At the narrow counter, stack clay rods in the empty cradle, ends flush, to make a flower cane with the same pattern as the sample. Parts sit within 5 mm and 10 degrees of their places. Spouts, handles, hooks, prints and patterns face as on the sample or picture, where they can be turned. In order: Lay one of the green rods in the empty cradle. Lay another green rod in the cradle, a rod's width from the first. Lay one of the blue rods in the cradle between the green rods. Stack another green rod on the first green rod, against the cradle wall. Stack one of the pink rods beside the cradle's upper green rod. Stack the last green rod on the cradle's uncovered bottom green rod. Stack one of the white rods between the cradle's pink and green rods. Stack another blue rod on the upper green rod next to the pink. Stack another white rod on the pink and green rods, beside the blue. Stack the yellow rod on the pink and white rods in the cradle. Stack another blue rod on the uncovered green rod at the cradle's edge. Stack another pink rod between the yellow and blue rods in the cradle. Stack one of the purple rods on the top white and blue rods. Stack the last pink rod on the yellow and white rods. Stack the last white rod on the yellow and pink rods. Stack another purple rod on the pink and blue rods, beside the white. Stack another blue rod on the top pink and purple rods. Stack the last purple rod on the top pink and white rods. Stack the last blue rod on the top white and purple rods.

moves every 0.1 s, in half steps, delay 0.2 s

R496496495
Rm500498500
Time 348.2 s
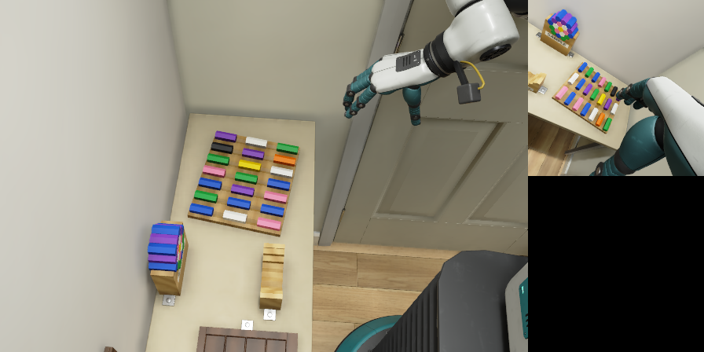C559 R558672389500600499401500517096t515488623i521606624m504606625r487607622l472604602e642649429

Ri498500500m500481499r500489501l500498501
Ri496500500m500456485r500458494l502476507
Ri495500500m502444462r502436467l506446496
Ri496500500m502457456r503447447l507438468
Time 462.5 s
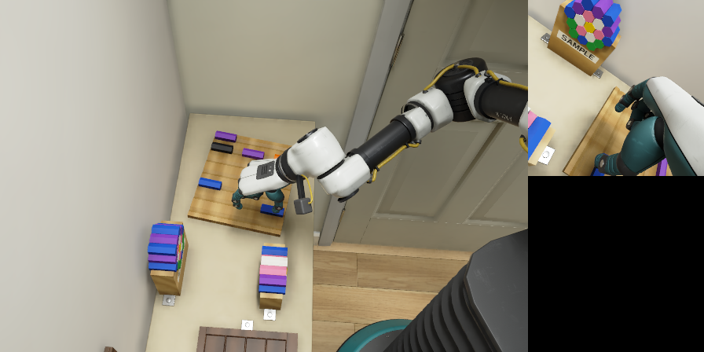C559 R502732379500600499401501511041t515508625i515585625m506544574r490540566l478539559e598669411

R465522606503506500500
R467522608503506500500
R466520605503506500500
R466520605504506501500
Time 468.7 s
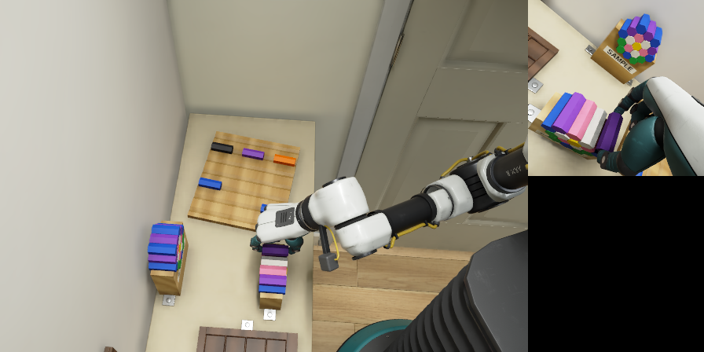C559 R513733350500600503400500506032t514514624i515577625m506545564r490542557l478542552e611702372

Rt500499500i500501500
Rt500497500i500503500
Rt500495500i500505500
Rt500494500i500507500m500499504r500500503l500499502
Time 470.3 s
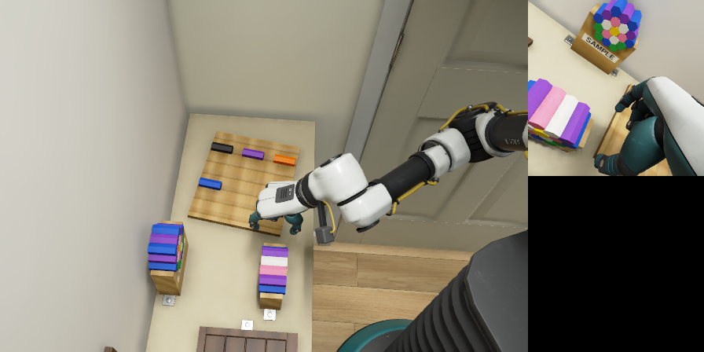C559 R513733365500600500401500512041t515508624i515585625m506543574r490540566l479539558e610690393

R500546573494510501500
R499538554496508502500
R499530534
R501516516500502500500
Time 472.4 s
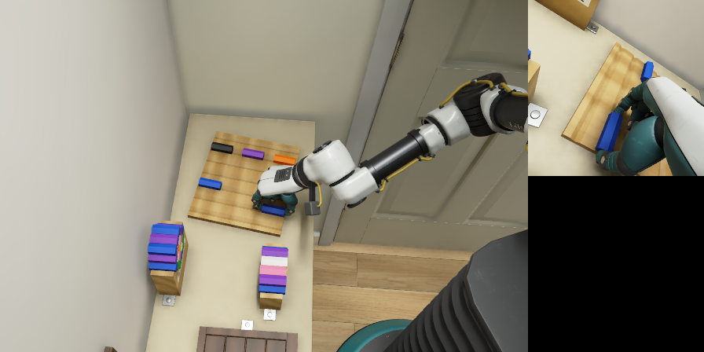C559 R513752385499600495402500521032t515513624i515577625m506543572r490540565l479539558e611679404

R499426442500494500500m500500497r500500497l500500498
R499432412500492500500m500500497r500500497l500500498
R499438392500490500500
R500442387500488500500m500500497r500501497l500501498
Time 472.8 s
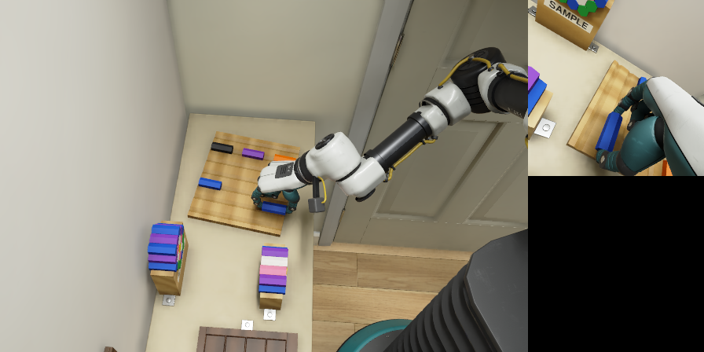C559 R513738375499600495402500518032t515514625i515577625m506543569r490540561l479540556e609674408

R497446388500488500500
R496448392500490500500
R497454398500490500500m500501498r500501499l500501498
R497464410501492498500
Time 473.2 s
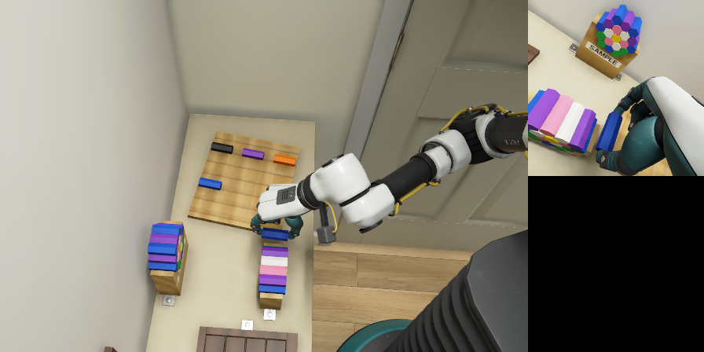C559 R513727353499600495401499511032t515514625i515577625m506543566r490541559l478540554e610696384

R499486432501494498500
R500504457500496500500r500501499
R500510480
hold
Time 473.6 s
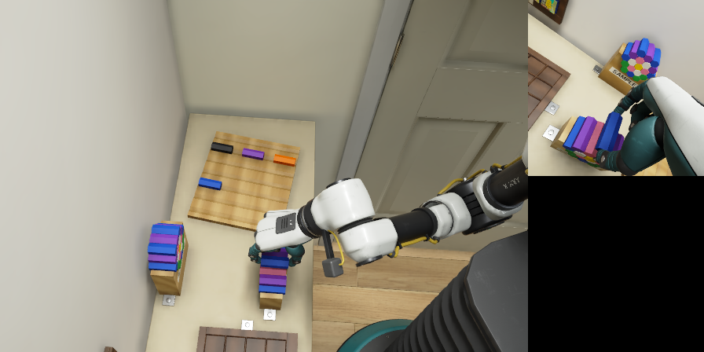C559 R512723339500600495400500506032t515514625i515577625m506544564r490541558l478541552e608705362

hold
R501498498
hold
R501508496
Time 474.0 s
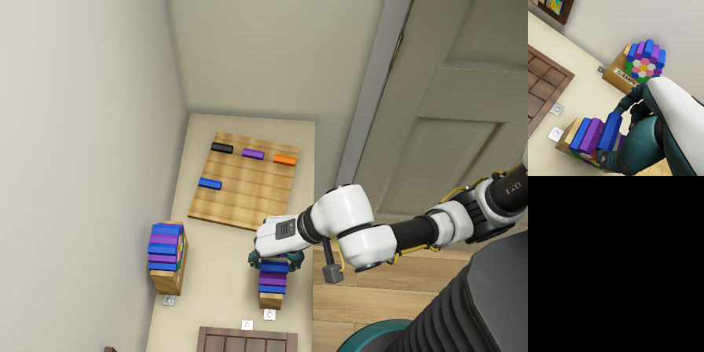C559 R512725338499600495400500506032t515514625i515577625m506544564r490542557l478541552e608706358

R500526497
R498536499
R498530499
R500516497t500504500i500496500
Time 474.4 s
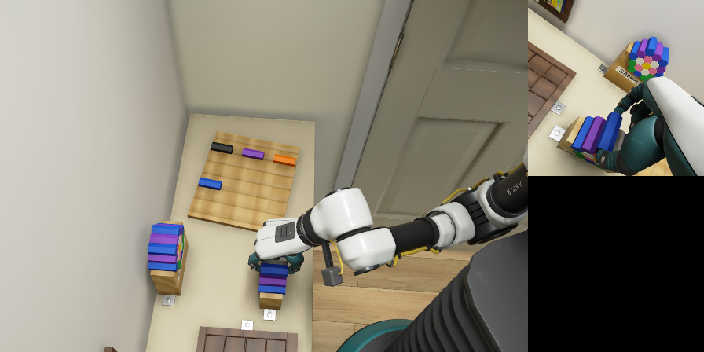C559 R512729338499600495400500506032t515514625i515577625m506544564r490542557l478541552e610706358

R501506498t500501500i500499500
Rt500498500i500502500
Rt500496500i500504500
Rt500494500i500507500m500499502r500500502l500500502
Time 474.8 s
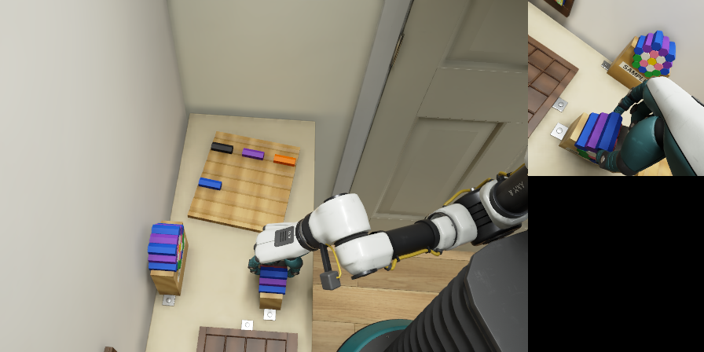C559 R512732338499600495400500506034t515513625i515579625m506544564r490542557l478541552e611706357

Rt500496500m500499506l501498503
R500498497m500500506r500498506l501498503
Rm500500506l500499502
R500490497m500500505r500500504l500500502
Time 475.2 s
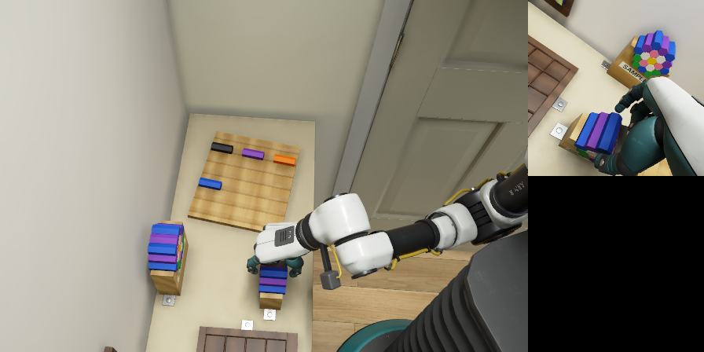C559 R512732338499600495400500506041t515508625i515585625m506543569r490542560l479540555e611706357

R500478497r500500502l500500502
R500460500t500501500r500500502
R499442504l500500502
R492446527r500500502
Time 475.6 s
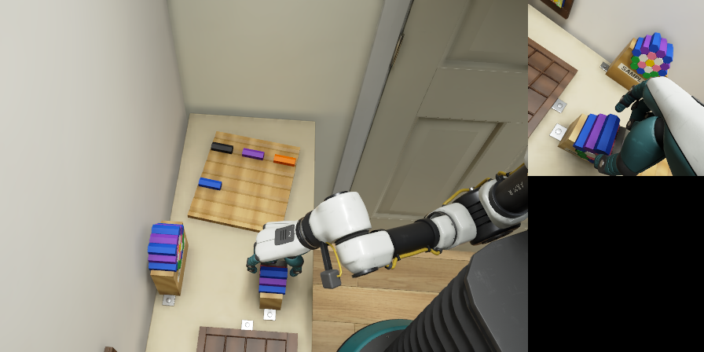C559 R512728338499600495400499506042t515508625i515585625m506543574r490540564l479539557e610706358

R484470561501504498500l500500502
R478504589
R477524598498506499500
R477534600
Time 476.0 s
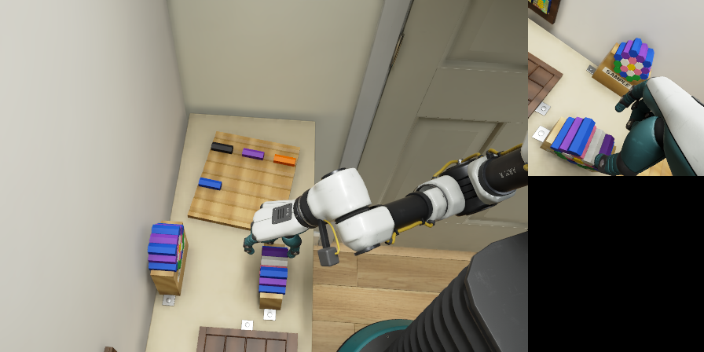C559 R510721347499600496400500507041t515508625i515585625m506543574r490540566l478539559e605702371

R477536598500506500500
R476536595500506500500
R478536596502506501500
R480534600502506501500
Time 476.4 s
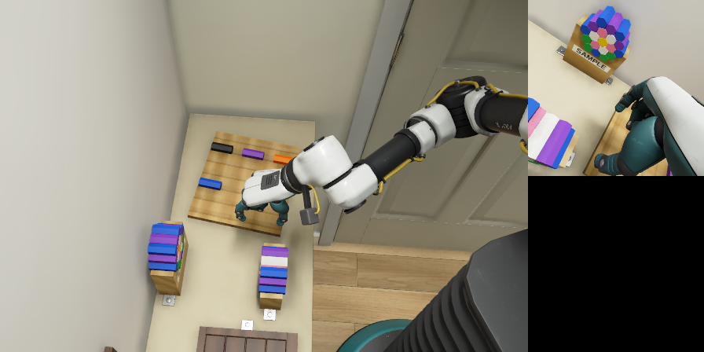C559 R505729368500600495401501511041t515508625i515585625m506543574r490540566l478539559e602682402

R486532602
R491530606500506500500
R498528603500506500500
R499526604500506500500
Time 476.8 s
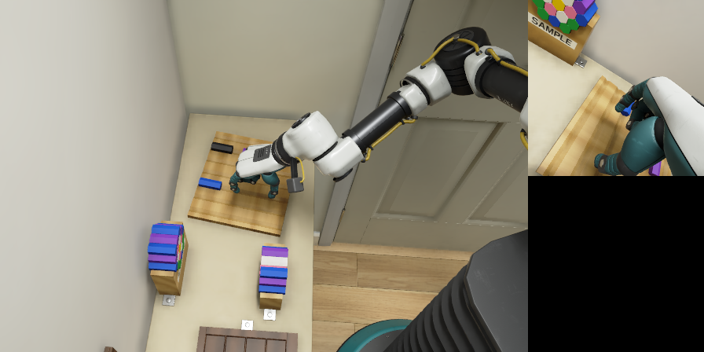C559 R502736388500600495401500514041t515508625i515585625m506543574r490540566l478539559e599664414

R501524606500506500500
R500522600502506501500
R500520590502504501500
R499520572502504501500
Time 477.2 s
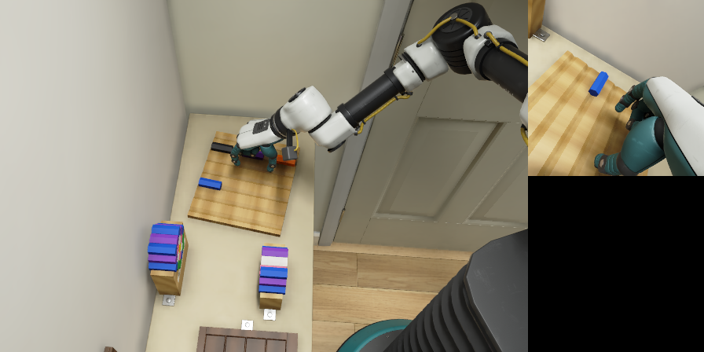C559 R501743413499600495402500519041t515508625i515585625m506543574r490540566l478539559e596654418

R500518550
R502514527
R503504510
hold
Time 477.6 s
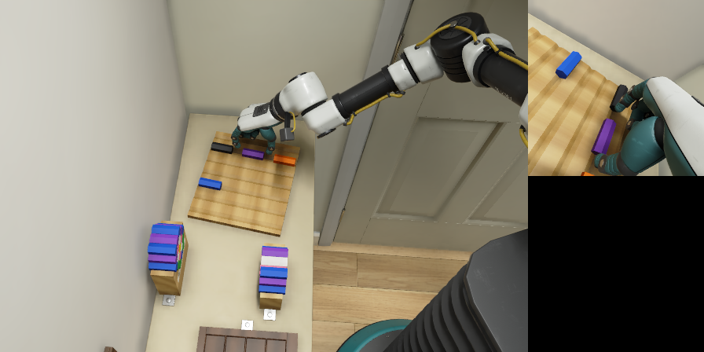C559 R501747424499600495402500521041t515508625i515585625m506543574r490540566l478539559e596658416

hold
hold
R500496497
R501506498
R501522498500502500500
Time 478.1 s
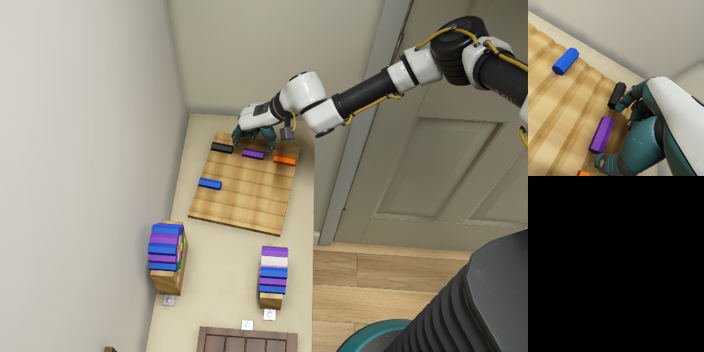C559 R501747425499600495402500521041t515508625i515585625m506543574r490540566l478539559e596660416

R502530497t500503500i500495500
R501526496
R501514496i500495500
R502506497t500503500i500495500
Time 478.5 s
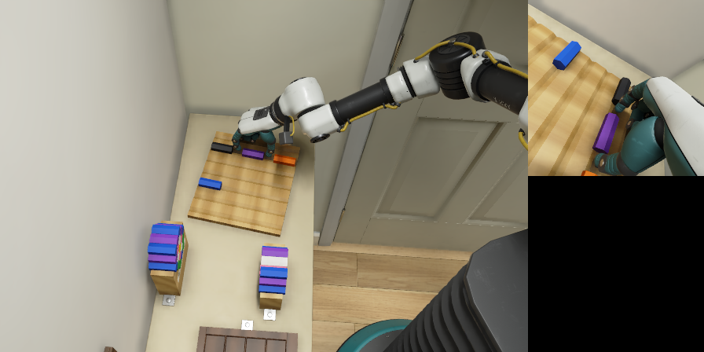C559 R501752425499600495402500522039t515509625i515583625m506543574r490540566l478539559e597666413

Rt500503500i500495500
Rt500503500i500495500
R500490497t500499500i500499500
R500478497t500504500i500496500m500500499r500500499
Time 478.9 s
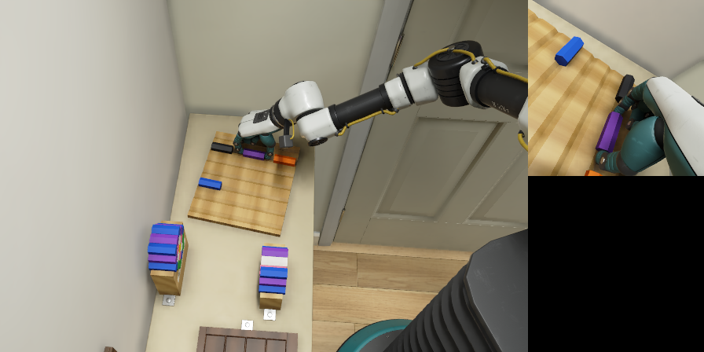C559 R501754425499600495402500522034t515512625i515578625m506543574r490540566l478539559e597669411

R501462488t501507499i501493499m500500497r500500497l501500497
R502448471500498500500i501494499
R504446441500496500500t500508499i501492499m500500497r500500497
R504456411500494500500m500500497r500500497l500500498
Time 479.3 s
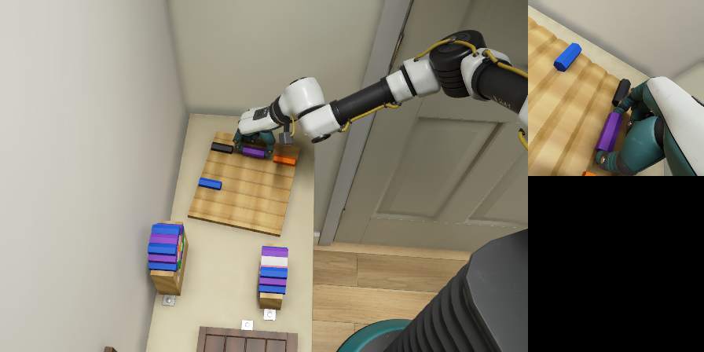C559 R501750424499600495402500522033t515512625i515577625m506543572r490541565l479539558e597665413

R505468394498494499500m500500497l500500498
R503472387498494499500m500500497r500500497l500500498
R504472388500494500500m500500497r499500497l500501498
R504472388500494500500
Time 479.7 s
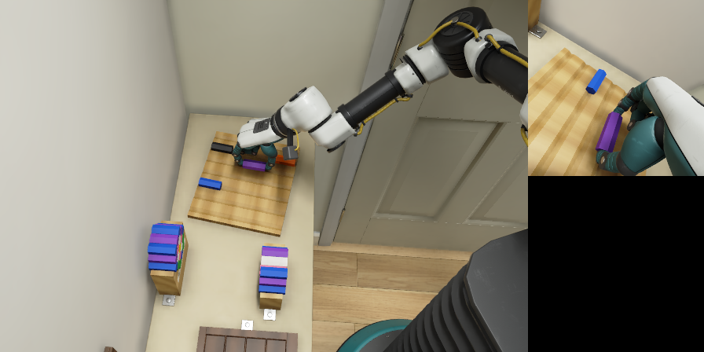C559 R501742406499600495402500518032t515513624i515577625m506543569r491540561l479540555e597656417

R509470389500494500500m500501497r500501498l500501498
R513468390498494499500
R519466392500494500500
R523464392500494500500r500501499
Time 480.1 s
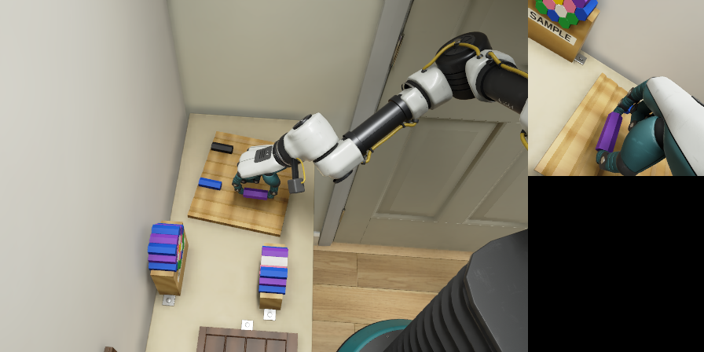C559 R503737384499600495401500514033t515513624i515577625m506544565r490541559l478541553e600666413

R527462395500494500500
R525462396500494500500
R524464401500494500500
R522468407
